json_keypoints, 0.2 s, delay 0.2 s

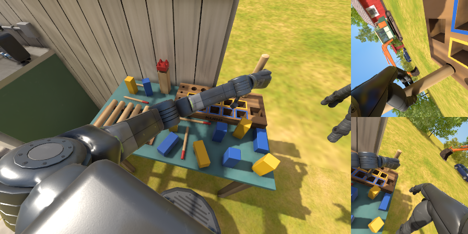R 438 -185 332, 0 0 -100, 100 0 0, 96, tips 15 -12 123, 23 106 124, 6 106 125, -10 40 67, -21 39 60. L 749 -11 188, 93 27 -26, -26 96 6, 25, tips 16 -26 124, 23 -67 125, 6 -66 125, -10 -43 56, -22 -42 51. Base. Head 31 50. Camera 92 37 602, 50 33 -80, 51 -86 -4
{"right": {"points": [438.7, -184.9, 452.4, 380.3, -184.6, 332.7, 496.3, -184.7, 332.2], "thumb": [15.1, -12.3, 123.0], "index": [23.2, 105.5, 124.3], "middle": [6.1, 106.3, 125.3], "ring": [-9.9, 39.6, 66.6], "little": [-21.4, 38.8, 59.9]}, "left": {"points": [637.9, -43.5, 219.6, 743.2, 10.6, 189.5, 755.1, -32.9, 186.9], "thumb": [16.3, -26.4, 124.1], "index": [23.5, -67.0, 125.0], "middle": [5.9, -66.0, 125.3], "ring": [-10.0, -43.2, 55.6], "little": [-22.0, -41.9, 51.1]}, "base": [0.0, 0.0, 0.000], "head": [0.534, 0.876]}

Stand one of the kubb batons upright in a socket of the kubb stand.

{"right": {"points": [438.6, -184.5, 452.5, 380.2, -184.3, 332.7, 496.2, -184.4, 332.3], "thumb": [14.9, -12.0, 123.1], "index": [22.6, 105.6, 124.2], "middle": [5.4, 106.3, 125.3], "ring": [-10.3, 39.9, 66.6], "little": [-21.2, 38.8, 59.8]}, "left": {"points": [638.3, -43.8, 211.2, 745.5, 3.1, 180.7, 753.6, -26.3, 178.9], "thumb": [17.4, -60.4, 110.2], "index": [21.5, -50.5, 119.7], "middle": [5.3, -48.7, 118.0], "ring": [-10.1, -43.4, 55.2], "little": [-21.6, -42.0, 51.3]}, "base": [0.1, 0.0, 0.000]}
